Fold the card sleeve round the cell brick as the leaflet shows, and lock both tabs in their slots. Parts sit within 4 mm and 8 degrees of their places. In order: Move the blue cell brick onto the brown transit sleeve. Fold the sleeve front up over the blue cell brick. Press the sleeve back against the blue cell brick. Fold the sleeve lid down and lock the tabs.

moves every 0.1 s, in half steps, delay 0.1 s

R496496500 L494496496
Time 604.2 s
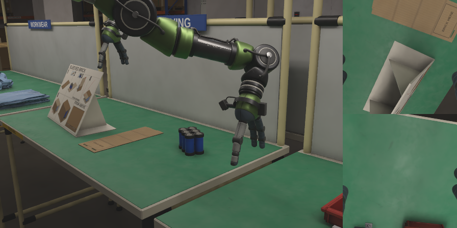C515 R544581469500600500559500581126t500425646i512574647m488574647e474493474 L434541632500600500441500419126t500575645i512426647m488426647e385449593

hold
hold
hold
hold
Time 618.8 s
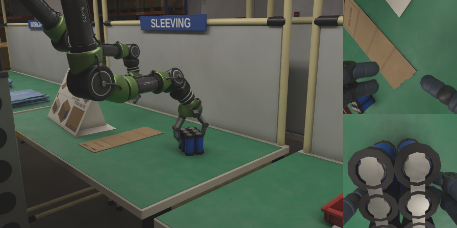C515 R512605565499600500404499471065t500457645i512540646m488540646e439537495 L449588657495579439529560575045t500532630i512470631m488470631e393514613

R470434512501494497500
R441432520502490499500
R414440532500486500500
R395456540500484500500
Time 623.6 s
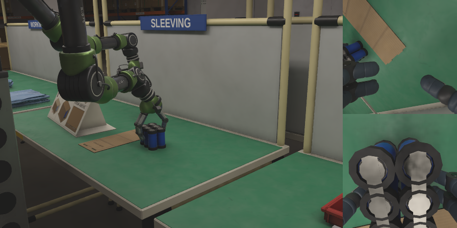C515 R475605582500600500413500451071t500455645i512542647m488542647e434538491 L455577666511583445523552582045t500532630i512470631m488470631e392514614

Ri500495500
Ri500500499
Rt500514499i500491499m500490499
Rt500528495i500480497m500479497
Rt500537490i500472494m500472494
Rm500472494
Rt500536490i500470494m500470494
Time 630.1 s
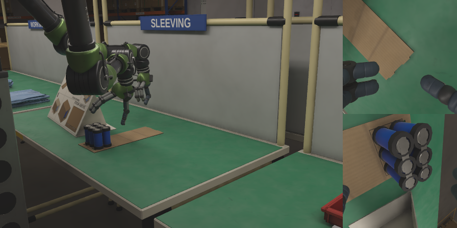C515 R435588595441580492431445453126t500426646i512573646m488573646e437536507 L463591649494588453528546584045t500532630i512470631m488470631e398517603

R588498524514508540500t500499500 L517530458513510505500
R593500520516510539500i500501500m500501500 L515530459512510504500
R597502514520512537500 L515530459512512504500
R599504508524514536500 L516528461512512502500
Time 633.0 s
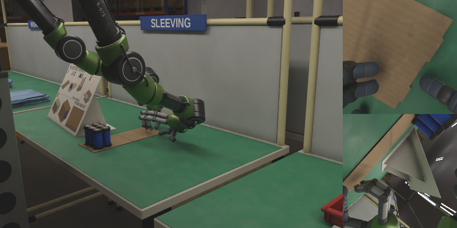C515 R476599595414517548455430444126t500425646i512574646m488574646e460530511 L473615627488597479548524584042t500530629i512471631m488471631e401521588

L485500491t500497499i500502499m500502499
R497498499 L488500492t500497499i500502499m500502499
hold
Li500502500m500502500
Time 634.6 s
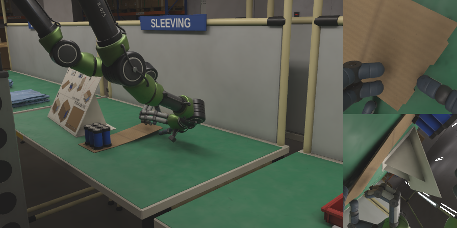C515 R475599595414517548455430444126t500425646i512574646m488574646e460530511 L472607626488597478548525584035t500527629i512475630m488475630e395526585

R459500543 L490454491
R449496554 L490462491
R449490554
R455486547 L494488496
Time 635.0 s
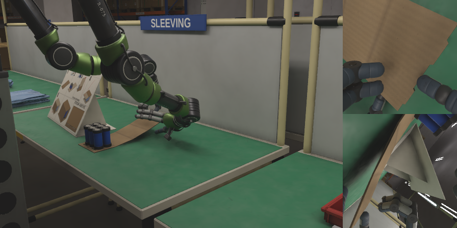C515 R469599603414517548455430444126t500425646i512574646m488574646e458530514 L471600625488597478548525584035t500527629i512475630m488475630e392527583

R471488529
R484492513 L497498497
hold
hold
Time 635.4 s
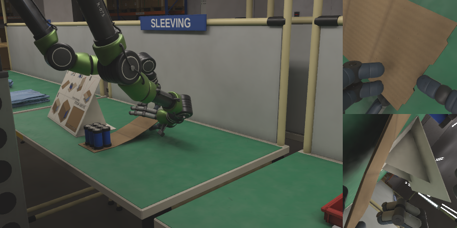C515 R465598608414517548455430444126t500425646i512574646m488574646e457530515 L470599625487597478548525584035t500527629i512475630m488475630e392527583

hold
hold
R497490497 L508492510504500498500t500497500
R493480494 L520482522508500499500t500499500i500498500m500498500
R490470491 L533462543517500495500t500504501i500496501m500496501
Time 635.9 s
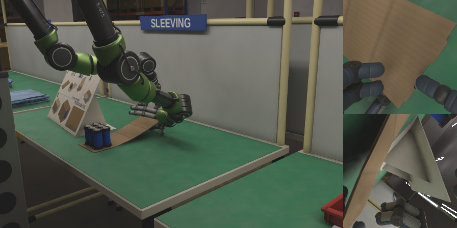C515 R464597608414517548455430444126t500425645i512574646m488574646e456531514 L472598626488597480548524584033t500525629i512475630m488475630e393527584

R489464489 L540446559524500490500t500506501i500495501m500495501
R487454490 L538432571530500488500
R486442488 L532426576532498489500t500503500
R481428486 L522426569531498491500
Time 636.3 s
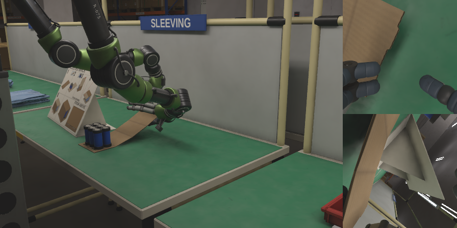C515 R463590606414517548455430444126t500425645i512574646m488574646e451533509 L478589637493600494549508587044t500531629i512470631m488470631e396525586

R477418481 L512432556527496493500
R470408476 L499446535518494497500
R462404466500498500500 L492460516511492500500
R452402457 L482474494502490504500
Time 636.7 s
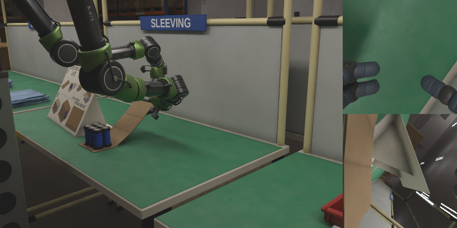C515 R458576603414518548455430444126t500425645i512574646m488574646e444536501 L480579645496600506546496589045t500532629i512470631m488470631e397524586

R442404450503496501500 L474484474493492505500
R431410444503496501500 L464490456488492507500
R421418440503496501500 L453492446482494510500
R412428435 L448496437479498511500
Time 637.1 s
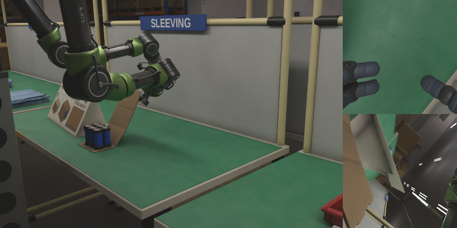C515 R448560594413518547455431443126t500425645i512574646m488574646e435538490 L475577639492600501542502591045t500532629i512470631m488470631e394526584

R407440433503496501500 L442502433477500512500
R403454428 L438508429476502510500
R400468427 L433514424474504511500
R401488424500496500500 L430520421474506511500
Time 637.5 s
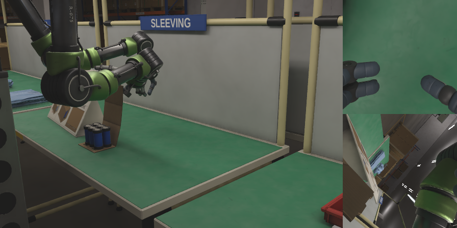C515 R432552583413517546456431442126t500424645i512574646m488574646e425537476 L465578628486598488542517589045t500532629i512470631m488470631e388530581

R403510424 L429524419474506511500
R411536427501496502500 L427530418474506511500
R418558434 L422534418473508509500
R430572447494500507500t500501500 L420538417475508508500
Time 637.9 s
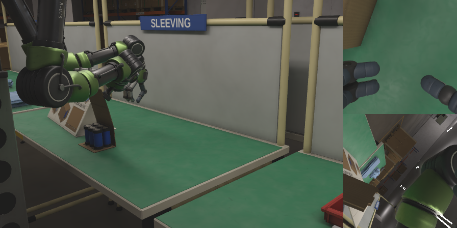C515 R417556571412517544457431441126t500424645i512574646m488574646e418533460 L452582614479594474544532584045t500532629i512470631m488470631e379534576

R437580457488504512500 L418542417477510507500
R440578466482510514500t500501500 L418544419479510507500
R440576471481516517500 L419544421481510506500
R442572476481522517500 L423542426483510505500
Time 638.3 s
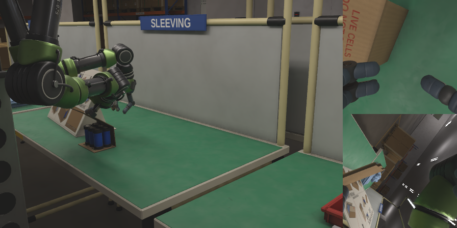C515 R407569565413514547460424449126t500426645i512574646m488574646e419529450 L439590600474590464547544577045t500532629i512470631m488470631e367537570

R448570480481524517500 L428538431486508504500
R458570487481524517500t500499500 L439530443
R468566496481522517500 L453522455496502500500
R480548500486516514500 L471512473
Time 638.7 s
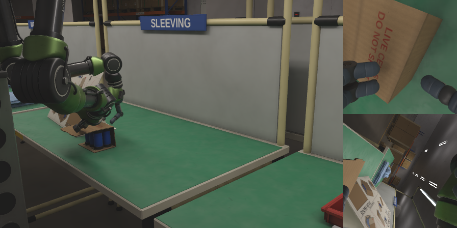C515 R399580563419511557462415463126t500426646i512574646m488574646e426528445 L428595590471587460549549572045t500532629i512470631m488470631e356538565

Rt500498500 L486506486
hold
Rt500495498
hold
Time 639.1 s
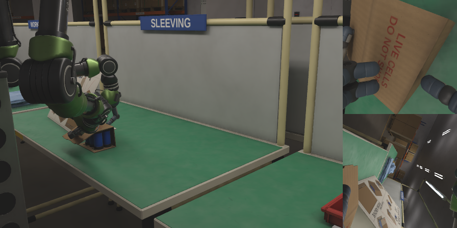C515 R398584563421510560464413467126t500428647i512574646m488574646e428528445 L426596588472587460549549572045t500532629i512470631m488470631e354538564

Rt500495497
Rt500494497
hold
L500500500
R500500500499500498500t500494497
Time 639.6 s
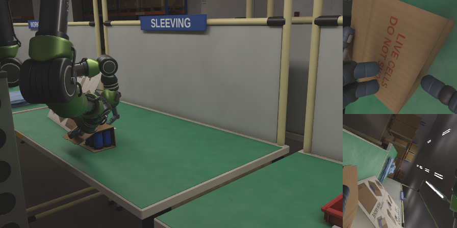C515 R398584563421510560464413467126t500426646i512574646m488574646e428528445 L426596588472587460549549572045t500532629i512470631m488470631e354538564

hold
Rt500494497 L498500501
hold
Rt500494498
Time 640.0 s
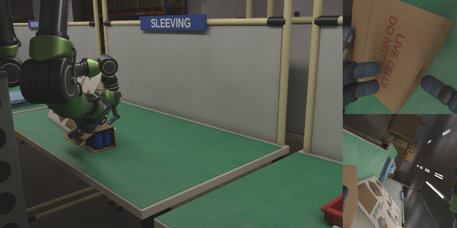C515 R398584563421510560463413467126t500425645i512574646m488574646e428528445 L426596588472587460549549572045t500532629i512470631m488470631e354538564

hold
R498510501497504503500 L497500497
R493526505490512508500 L493500494
R490542506486520514500 L493500494
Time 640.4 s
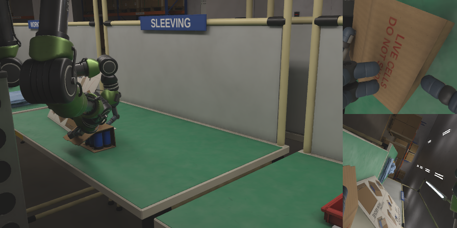C515 R398584563421510561464412468126t500424645i512574646m488574646e429528445 L426596588472587460549549572045t500532629i512470631m488470631e354538564

R492552508484524518500 L494500496
R498550512483526520500
R508544514483526520500t500497498
R517532519483524520500
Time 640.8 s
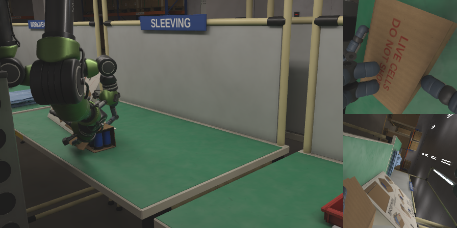C515 R397592565429508570470407481126t500423645i512574646m488574646e434529448 L425596588472587460549549572045t500532629i512470631m488470631e353538564

R526518526483522520500
R531504533487518516500t500499499 Lt500499500
R535498533
R537494532497504503500
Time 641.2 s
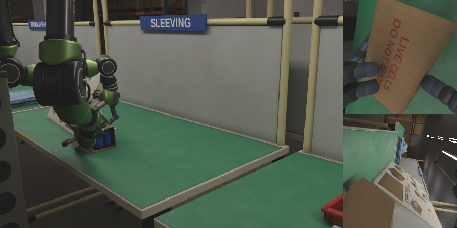C515 R402596569438507578480402493126t500423644i512574646m488574646e431531451 L425596588472587460549549572045t500533629i512470631m488470631e353538564

R538488534t500499500
R531486528t500500501 L497504497t500498500
R520488517t500502501 L497510497
R510494509 L497516497t500498500
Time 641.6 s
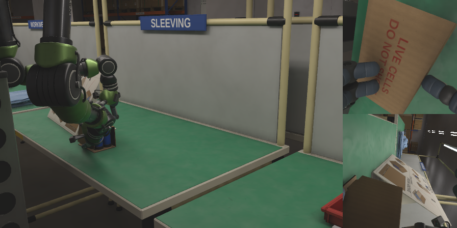C515 R408594574438507578481402494126t500422644i512574646m488574646e427532455 L426596588472587460549549572045t500532629i512470631m488470631e353538564

R504496505t500503501 L497520497
R503498503 L497518497
R503500503t500502501 L497512499
R504500505 L497508499
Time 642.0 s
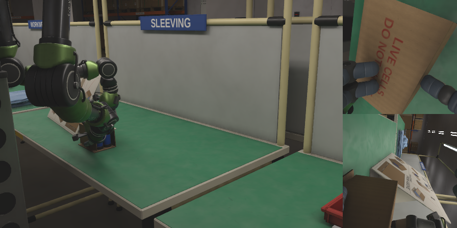C515 R409594575438507578480402494126t500424645i512574646m488574646e427532455 L425599588472587460549549572045t500531629i512469630m488469630e353538564

R507500506
R508500510 L497508497
R511500511
L497510497
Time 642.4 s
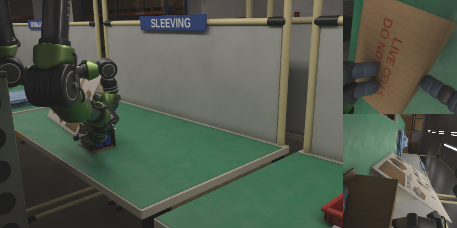C515 R410594576438508578481402494126t500426646i512574646m488574646e426533457 L426599588471587459549550572045t500531629i512469630m488469630e354538564

R508498508 L497512497
R502498506 L497514497
R499498503t500498499 L497516497i500502501
R498498501 L497516497500500500500
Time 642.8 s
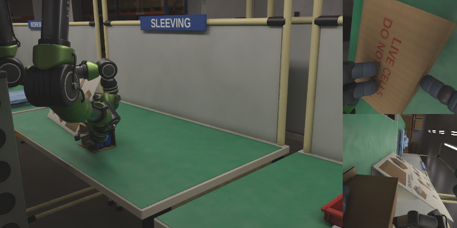C515 R410594576438508578481402495126t500426646i512574646m488574646e426533457 L426599588472587459549550572046t500531629i512468630m488468630e354538564

Lt500500501
Li500504501m500503502
Lt500501500m500504502
Li500505501
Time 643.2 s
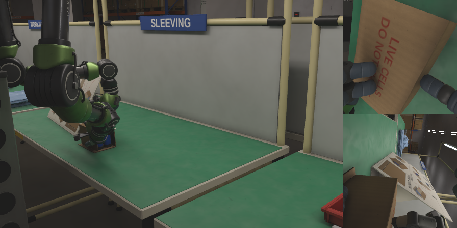C515 R410594576438507578481402494126t500425645i512574646m488574646e427533457 L426600588471586459549550571047t500532630i512467630m488467630e354538564

Li500506501m500505502
R500496500 L497512499t500502500i500504502m500503503
R492494490502498499500 L501502502
R484488478502494499500 L508488508504500498500t500504504i500501506m500499507
R477474462503492497500 L518464516508496494500t500512515i500491518m500490519
R478456447503490497500 L527442528515492489500i500489517m500488517
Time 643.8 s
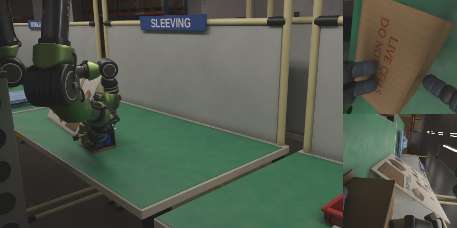C515 R408593573436507577481402493126t500424645i512574646m488574646e427532454 L427598589472587459549549572057t500538636i512464639m488463640e355538565

R483436438504490494500 L535422537522488486500i500491509m500490509
R491422432505488496500 L538414545528484484500t500506503i500494500m500495500
R502414432505488496500 L542412549532482482500
R509414433505488496500 L543418551532482482500t500503501m500499498
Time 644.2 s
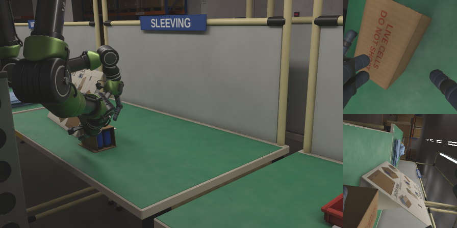C515 R406581562432508573478403490126t500424645i512574646m488574646e422526443 L433585596483594470546534582078t500548645i512453647m488453648e356538565

R511424443505490496500 L539432547527484487500
R509438455503490497500 L531450537521488489500
R505462472 L519470525513492495500
R503482486502496499500
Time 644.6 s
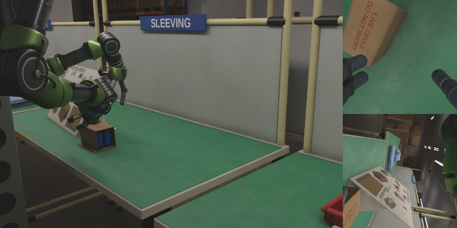C515 R408570554428508569476404487126t500424645i512574646m488574646e412521438 L440575603492598482542519589080t500549646i512452647m488453647e359538566

L502496504502498499500
hold
R498500501 L499500498
hold
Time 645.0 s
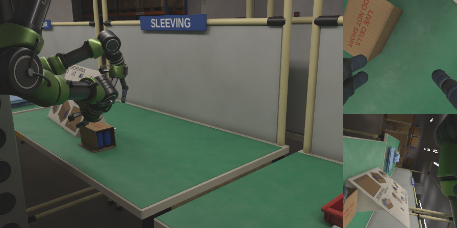C515 R408569553428508569477404486126t500424645i512574646m488574646e410521438 L440575604492598483541519589080t500549646i512452647m488453647e360538567

hold
hold
hold
hold
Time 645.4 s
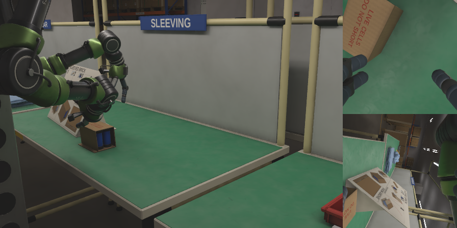C515 R408569554428508569477404486126t500424645i512574646m488574646e411521438 L440575604492598483541519589080t500549646i512452647m488453647e360538567

hold
hold
hold
hold
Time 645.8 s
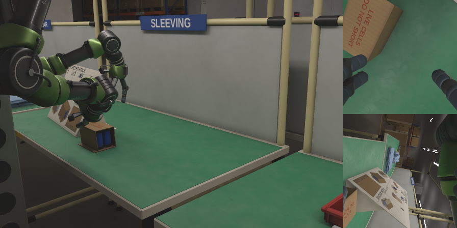C515 R408569554428508569477404486126t500424645i512574646m488574646e411521438 L440575604492598483541519589080t500549646i512452647m488453647e360538567

done
